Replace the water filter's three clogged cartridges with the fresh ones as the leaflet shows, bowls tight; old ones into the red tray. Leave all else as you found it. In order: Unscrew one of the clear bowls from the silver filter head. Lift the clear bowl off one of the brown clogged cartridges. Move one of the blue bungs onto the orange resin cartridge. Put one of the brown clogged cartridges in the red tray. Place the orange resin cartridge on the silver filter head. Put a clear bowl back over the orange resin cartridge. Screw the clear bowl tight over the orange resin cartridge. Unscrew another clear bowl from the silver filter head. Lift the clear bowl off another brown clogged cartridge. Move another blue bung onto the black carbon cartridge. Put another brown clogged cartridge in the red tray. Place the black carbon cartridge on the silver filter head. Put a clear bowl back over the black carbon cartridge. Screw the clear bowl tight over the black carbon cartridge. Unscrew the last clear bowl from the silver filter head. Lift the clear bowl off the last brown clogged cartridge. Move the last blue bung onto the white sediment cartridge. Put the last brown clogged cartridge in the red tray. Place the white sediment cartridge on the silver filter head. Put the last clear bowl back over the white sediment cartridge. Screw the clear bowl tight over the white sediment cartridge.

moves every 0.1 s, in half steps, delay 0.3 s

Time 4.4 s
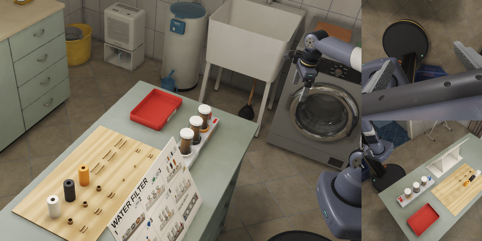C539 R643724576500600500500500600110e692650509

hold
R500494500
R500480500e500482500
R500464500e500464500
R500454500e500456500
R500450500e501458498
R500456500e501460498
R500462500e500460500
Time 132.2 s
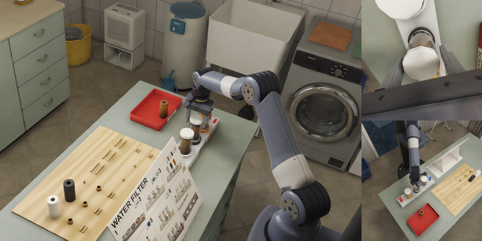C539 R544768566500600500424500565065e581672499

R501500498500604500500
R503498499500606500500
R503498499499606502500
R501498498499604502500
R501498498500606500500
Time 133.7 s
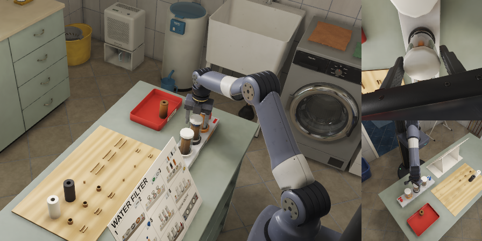C539 R545768566500600500591500457065e581672499

R501500498502604501500
R501498498500606500500
R503498499499602502500
R503498499500578500500
R501498498500550500500
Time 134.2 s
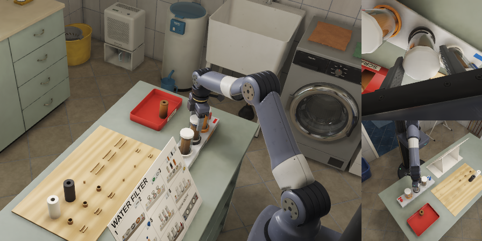C539 R544768565500600500515500401065e581672499

R499498497500524500500
hold
hold
R503500499500500500460
R503500499500500500460
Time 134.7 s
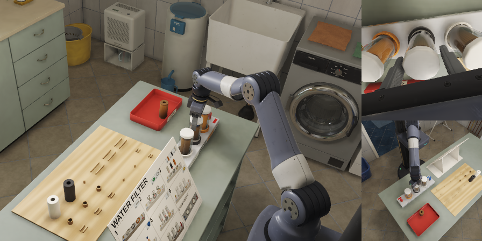C539 R544768565500600500473500404065e581672499

R501498498502500501460
R501498498502500501490
R501498498500500500490
R501498498500500500490
hold
hold
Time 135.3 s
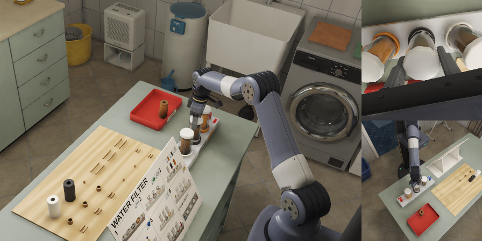C539 R545769566500600500473500404055e581672499

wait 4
R501500498
hold
hold
R501500498500458500500
R501500498500414500500
R501500498502398501500
R501500498502398501500
R501500498500398500500
R501500498500396500500
R501500498500396500500
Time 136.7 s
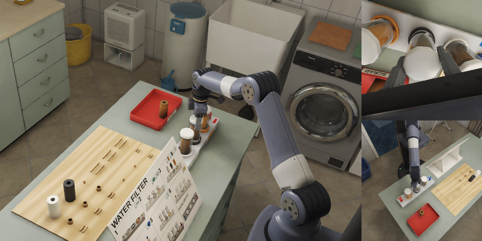C539 R545768566500600500532500405055e581672499

R501500498500396500500
R501500498500398500500
R501500498500396500500
R501500498500398500500
R501500498500398500500
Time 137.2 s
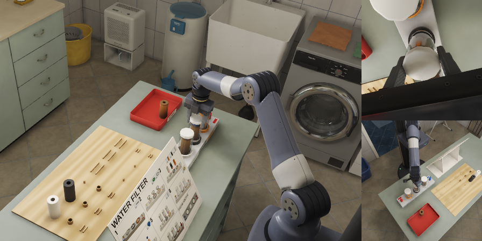C539 R545768566500600500596500473055e581672499

R501500498500398500500
R501500498500396500500
R501500498500396500500
R501500498500398500500
R501500498500398500500
